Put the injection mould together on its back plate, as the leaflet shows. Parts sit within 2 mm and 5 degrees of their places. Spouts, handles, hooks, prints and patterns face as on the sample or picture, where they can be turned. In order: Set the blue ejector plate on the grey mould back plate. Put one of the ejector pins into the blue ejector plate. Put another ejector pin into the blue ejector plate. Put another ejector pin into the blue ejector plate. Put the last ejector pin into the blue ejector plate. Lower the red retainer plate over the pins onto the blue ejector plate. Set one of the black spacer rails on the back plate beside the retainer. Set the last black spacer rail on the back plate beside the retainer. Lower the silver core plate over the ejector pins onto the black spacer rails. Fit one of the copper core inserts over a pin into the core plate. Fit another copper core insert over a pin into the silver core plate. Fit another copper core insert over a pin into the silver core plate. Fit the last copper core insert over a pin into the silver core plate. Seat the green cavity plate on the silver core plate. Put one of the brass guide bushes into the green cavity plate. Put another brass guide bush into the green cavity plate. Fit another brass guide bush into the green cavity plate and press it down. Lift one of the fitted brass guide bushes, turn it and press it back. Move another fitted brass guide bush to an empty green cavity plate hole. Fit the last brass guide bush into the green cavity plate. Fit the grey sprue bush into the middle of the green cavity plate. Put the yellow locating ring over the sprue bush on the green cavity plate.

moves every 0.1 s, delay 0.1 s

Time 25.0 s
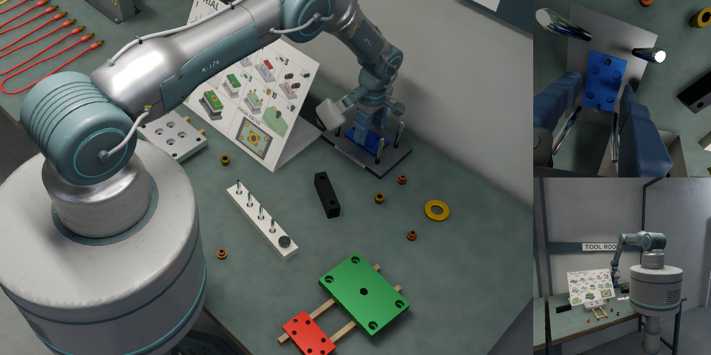C552 R558779494495600495429492430048e510644454

R477489466500506500500
R470492460500508500500
R465494458501509499500
R461496460500509499500
R458496462500509499500
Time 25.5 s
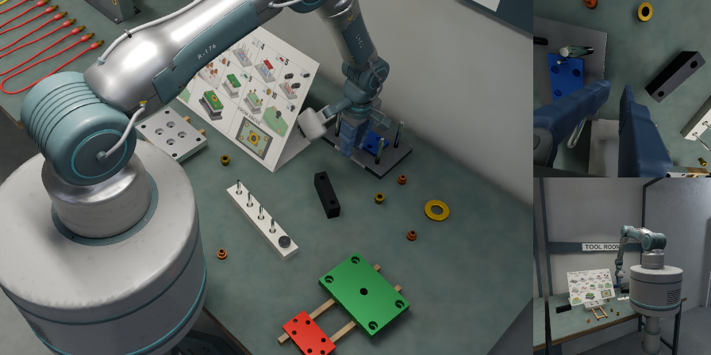C552 R544775476496600497421495439019e510626449

R455496466500509499500
R452495470500510499500
R449495475500510499500
R447496479500510499500
R445496484500509500500
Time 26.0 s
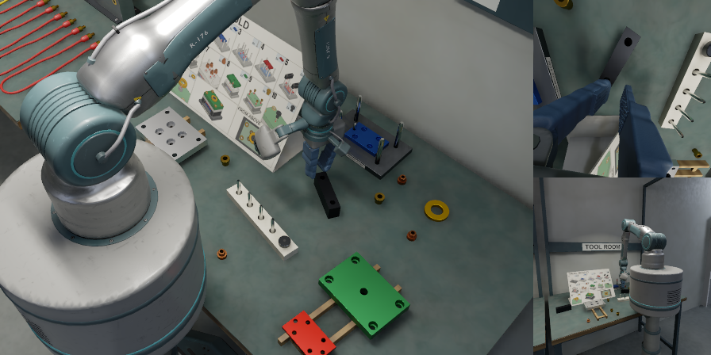C552 R521773461498600498412497453019e505615449

R445496489500509500500
R444496494500509499500
R444496497500509499500
R450496500500508500500
R458496502501506500500
